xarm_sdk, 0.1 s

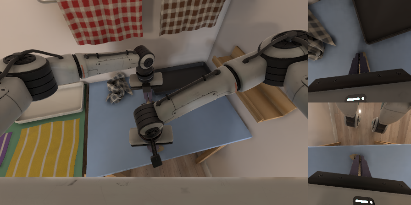R 294 2 22, 1 -5 -100, -5 100 -5, 7. L 525 26 21, 0 -4 -100, 5 -100 4, 5. Base. Head 0 56. Camera 141 0 574, 56 0 -83, 0 -100 0
right.set_servo_cartesian([294.0, 2.0, 22.5, -177.3, 0.5, -176.8])
right.set_gripper_position(49)
left.set_servo_cartesian([525.1, 26.1, 21.1, 177.7, -0.1, 2.9])
left.set_gripper_position(30)
base.move(0.0, 0.0, 0.0)
head.move(0.0, 55.9)

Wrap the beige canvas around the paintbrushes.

right.set_servo_cartesian([293.1, 5.6, 21.5, -179.3, 0.1, -176.8])
right.set_gripper_position(38)
left.set_servo_cartesian([524.1, 30.5, 20.1, 180.2, -0.2, 2.9])
left.set_gripper_position(42)
base.move(-0.1, 0.0, 0.0)
